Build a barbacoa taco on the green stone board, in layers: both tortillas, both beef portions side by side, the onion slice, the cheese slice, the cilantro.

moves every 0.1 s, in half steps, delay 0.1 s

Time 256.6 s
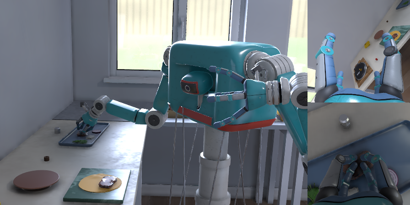C512 R406637702443574535582547533014t500486623i514500623m500514623r486500623e505608664 L540546474405515527529512595126t500573623i573500623m500427623r427500623e623597488

R500496500t500496500i504500500m500505501r494500501
R500478500500498498500t500487500i512500500m500515500r484500500
R500462500503494497500t500480500i520500500m500527499r473500499
R498466500504484491500t500475500i526500500m500529499r472500499
R500484498506474483500t500474500i528500500m500527500r473500500
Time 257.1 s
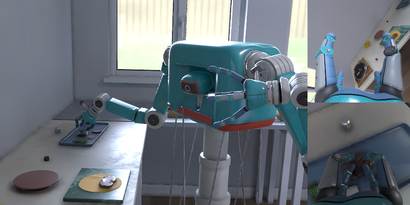C512 R406632702443575534581545537046t500471623i527500623m500530623r469500623e504607666 L540546474405515527529512595126t500573623i573500623m500427623r427500623e623597488

R500494498509470480500m500517500r483500500
R501498496509468480500e494486542
R501498496507468479500r497500500
R500496498507468479500m500501500
